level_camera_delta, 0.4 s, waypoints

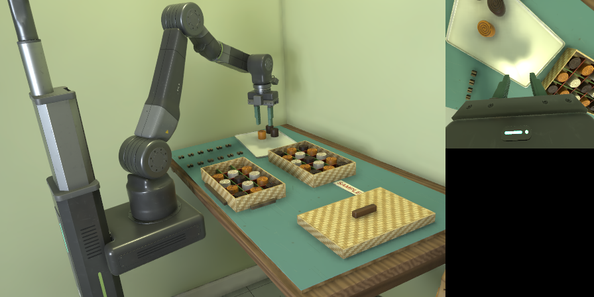R 121 429 1438, 0 100 -1, 82 0 -57, 43. Base. Camera 554, -3 34 94, 100 10 0

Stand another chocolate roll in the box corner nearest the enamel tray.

R542521614501495500500 B500500500
